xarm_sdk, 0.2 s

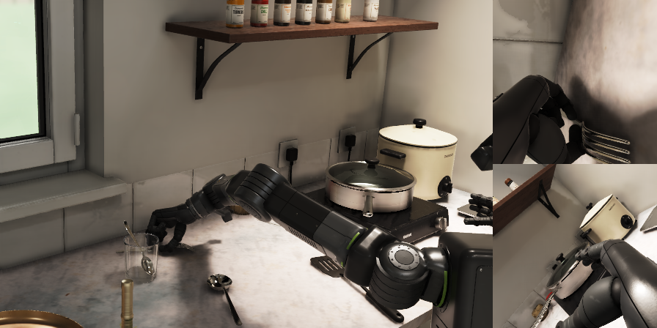R 460 -28 173, 37 93 3, 91 -37 18, 96, tips 15 -12 123, 21 106 124, 4 106 125, -13 107 122, -28 104 102. L 490 730 3, -54 38 -75, -57 -82 0, 0, tips 17 -36 106, 19 -58 107, 6 -44 69, -10 -41 62, -21 -40 56. Camera -1114 520 740, 96 0 -29, 2 -100 6
right.set_servo_cartesian([460.2, -28.2, 173.3, 80.4, -79.7, 167.9])
right.set_gripper_position(850)
right.move_thumb(14.9, -12.0, 123.1)
right.move_index(21.1, 105.6, 124.2)
right.move_middle(3.9, 106.3, 125.3)
right.move_ring(-12.5, 106.7, 121.6)
right.move_little(-28.1, 104.4, 102.2)
left.set_servo_cartesian([489.5, 730.1, 2.8, -179.7, 41.7, -34.7])
left.set_gripper_position(0)
left.move_thumb(17.1, -36.0, 105.9)
left.move_index(18.6, -58.2, 107.4)
left.move_middle(6.3, -43.7, 69.4)
left.move_ring(-10.1, -41.1, 61.7)
left.move_little(-21.1, -39.7, 55.8)

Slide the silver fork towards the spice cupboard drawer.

right.set_servo_cartesian([460.1, -28.4, 173.4, 80.4, -79.7, 168.0])
left.set_servo_cartesian([508.1, 696.9, 3.0, -180.4, 41.9, -32.2])
left.move_thumb(17.8, -36.1, 106.0)
left.move_index(17.8, -57.5, 107.1)
left.move_middle(6.3, -43.5, 71.3)
left.move_ring(-10.2, -40.3, 63.0)
left.move_little(-21.2, -39.9, 57.1)
